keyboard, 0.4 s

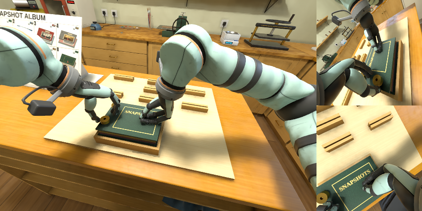R -26 259 239, -79 62 -1, 62 79 1, 0, tips 14 34 104, 20 41 105, 5 37 103. L -132 255 244, 0 100 0, -75 0 -66, 33, tips 14 -15 105, 20 -60 105, 5 -61 105. Base. Head -10 23. Camera 337, 4 66 75, 100 -6 0

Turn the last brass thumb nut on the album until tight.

L> a14 s20 x3
